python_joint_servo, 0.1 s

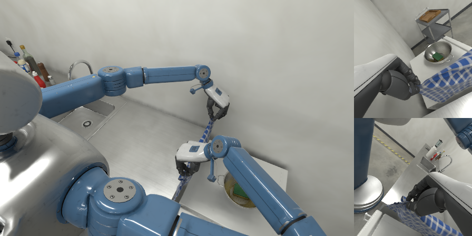R joints 65 86 -80 135 107 -54 -53, 423 -299 335, 1 1 -100, -1 100 1, 0, tips 26 57 177, 36 77 179, 8 66 176, -15 60 80, -31 60 72. L joints 81 -10 -85 41 106 -60 -47, 806 -301 344, -1 -1 -100, 0 100 -1, 0, tips 22 -51 178, 36 -69 178, 12 -71 179, -14 -61 79, -31 -59 72. Torso joints 636. Camera -10 -437 1149, 63 29 -72, 45 -89 3
right.servo_j([1.132, 1.505, -1.393, 2.349, 1.868, -0.943, -0.925])
right.gripper.move(0.000)
right.move_thumb(0.026, 0.057, 0.177)
right.move_index(0.036, 0.077, 0.179)
right.move_middle(0.008, 0.066, 0.176)
right.move_ring(-0.015, 0.060, 0.080)
right.move_little(-0.031, 0.060, 0.072)
left.servo_j([1.417, -0.166, -1.483, 0.721, 1.848, -1.044, -0.816])
left.gripper.move(0.000)
left.move_thumb(0.022, -0.051, 0.178)
left.move_index(0.036, -0.069, 0.178)
left.move_middle(0.012, -0.071, 0.179)
left.move_ring(-0.014, -0.061, 0.079)
left.move_little(-0.031, -0.059, 0.072)
torso.move(0.636)

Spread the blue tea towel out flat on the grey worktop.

right.servo_j([1.133, 1.505, -1.393, 2.351, 1.866, -0.943, -0.923])
right.move_thumb(0.025, 0.091, 0.162)
right.move_index(0.030, 0.057, 0.171)
right.move_middle(0.007, 0.055, 0.169)
right.move_little(-0.031, 0.059, 0.072)
left.servo_j([1.418, -0.161, -1.484, 0.730, 1.846, -1.042, -0.811])
left.move_thumb(0.025, -0.090, 0.162)
left.move_index(0.028, -0.054, 0.171)
left.move_middle(0.007, -0.055, 0.169)
left.move_ring(-0.014, -0.062, 0.079)
left.move_little(-0.030, -0.059, 0.072)
